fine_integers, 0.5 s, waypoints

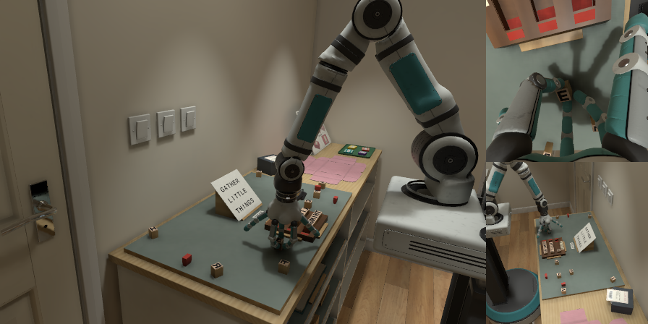R 428 58 48, 7 -10 -99, -41 91 -12, 25, tips 0 -20 146, 110 -36 132, 11 16 146, -12 18 146, -108 -35 133. Base. Camera 122 889 566, 45 -84 -30, -88 -48 3
42809,5760,4771,-6531,30235,-1696,2518,0,-2033,14577,10956,-3570,13227,1143,1618,14572,-1234,1777,14607,-10778,-3528,13334,0,0,0

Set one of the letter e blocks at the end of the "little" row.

43012,2399,7444,390,31562,-1413,856,0,-1742,14515,10856,-3570,13327,1016,1472,14576,-1050,1395,14520,-10562,-3464,13469,-3,1,0
